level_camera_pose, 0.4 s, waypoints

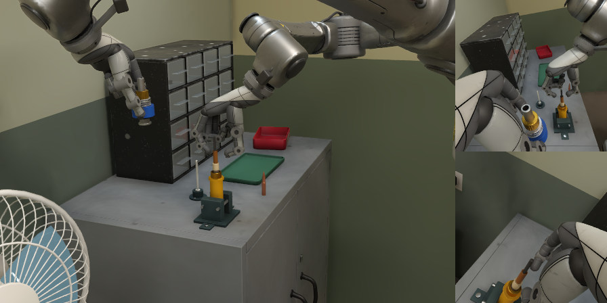R -27 332 1046, -12 98 -17, -92 -5 38, 15, tips 16 29 122, 18 73 124, 7 47 80, -11 44 71. L -149 200 906, 39 92 -1, -4 0 -100, 19, tips 15 -27 134, 17 -74 135, 7 -49 68, -11 -47 60. Base. Camera 1364, -1 30 95, 100 2 0
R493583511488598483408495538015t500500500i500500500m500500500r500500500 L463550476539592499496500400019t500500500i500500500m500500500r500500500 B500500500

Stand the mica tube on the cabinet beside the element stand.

R492583509488598483408495538002t501509501i501490500r500500499 L463550476539592499497500400004t502477493i503522493m500500499r500501500
